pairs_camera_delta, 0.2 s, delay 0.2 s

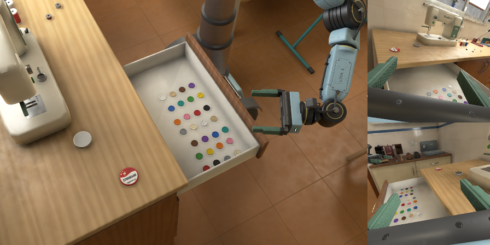R -203 -431 1248, 20 89 -42, -96 10 -25, 110. L 208 -34 1061, -100 -4 6, 7 -87 49, 110. Camera 1177, 4 -50 -87

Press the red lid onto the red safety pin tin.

R: position x=+0 y=+5 z=+10 | L: position x=+0 y=+5 z=+10
